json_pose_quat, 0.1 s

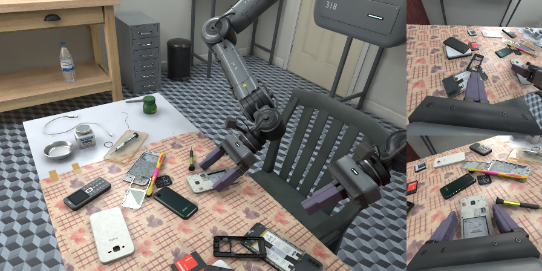R 509 1 22, 77 -13 -62, -16 -99 1, 80. L 453 265 119, 77 -28 -57, -34 -94 0, 0. Base. Camera 892 508 579, -47 -68 -56, -84 53 5
{"right": {"position": [0.509, 0.001, 0.022], "rotation": [0.038, 0.898, -0.070, 0.432], "gripper": 0.080}, "left": {"position": [0.453, 0.265, 0.119], "rotation": [0.078, 0.874, -0.155, 0.454], "gripper": 0.000}, "base": [0.000, 0.000, 0.000]}

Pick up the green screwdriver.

{"right": {"position": [0.510, 0.001, 0.025]}, "left": {"position": [0.453, 0.265, 0.120]}}
